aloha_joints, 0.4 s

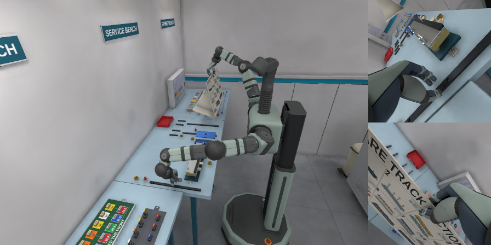R joints 165 21 -15 52 57 -82 -82, 419 -482 385, -25 0 -97, 97 0 -25, 0, tips 12 31 104, 18 41 105, 4 42 105, -10 40 102. L joints 113 45 43 56 62 -66 -163, 512 372 31, 0 1 -100, 0 100 1, 18, tips 13 -24 105, 20 -55 106, 5 -54 105, -8 -34 55. Torso joints 671. Base. Camera 205 1120 842, 25 -84 -48, -96 -26 -6
[1.970, 0.793, 0.756, 0.970, 1.078, -1.146, -2.843, 0.22, 0.013, -0.024, 0.105, 0.020, -0.055, 0.106, 0.005, -0.054, 0.105, -0.008, -0.034, 0.055, 2.871, 0.375, -0.258, 0.904, 1.000, -1.426, -1.429, 0.00, 0.012, 0.031, 0.104, 0.018, 0.041, 0.105, 0.004, 0.042, 0.105, -0.010, 0.040, 0.102, 0.671, 0.000, 0.000, 0.000]

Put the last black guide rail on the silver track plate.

[1.945, 0.814, 0.709, 1.022, 0.898, -1.127, -2.714, 0.22, 0.013, -0.024, 0.104, 0.020, -0.055, 0.105, 0.005, -0.055, 0.105, -0.008, -0.034, 0.055, 2.866, 0.371, -0.262, 0.897, 0.996, -1.434, -1.426, 0.00, 0.013, 0.057, 0.092, 0.015, 0.022, 0.094, 0.004, 0.039, 0.104, -0.009, 0.035, 0.099, 0.671, 0.000, 0.000, 0.000]
